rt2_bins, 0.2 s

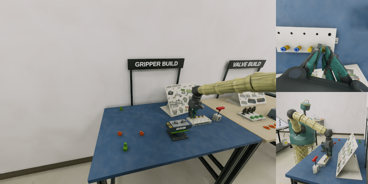R 801 -501 53, -1 0 -100, 9 100 0, 12. Base. Camera 143 -4 559, 92 -3 -39, -3 -100 0

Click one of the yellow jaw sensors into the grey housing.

0 127 127 128 128 128 128 255 128 128 128
